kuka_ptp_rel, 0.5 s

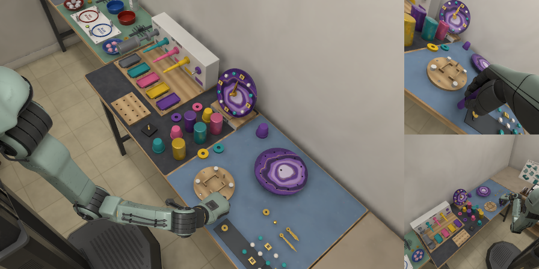R joints 56 5 108 36 -87 -52, 451 -308 72, 11 0 -99, 99 5 11, 4, tips 20 42 149, 31 65 150, 8 66 150, -13 48 74. Torso joints 675. Base. Camera 131 -614 1210, 36 44 -82, 78 -63 1

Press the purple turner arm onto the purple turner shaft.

PTP_REL {A1 -10.14, A2 -0.18, A3 10.23, A4 -2.83, A5 -3.26, A6 -1.49}
GRIP(0.0)
SET_middle({middle_x 0.2, middle_y -1.2, middle_z -0.4})
SET_ring({ring_x 0.0, ring_y 1.9, ring_z -5.3})
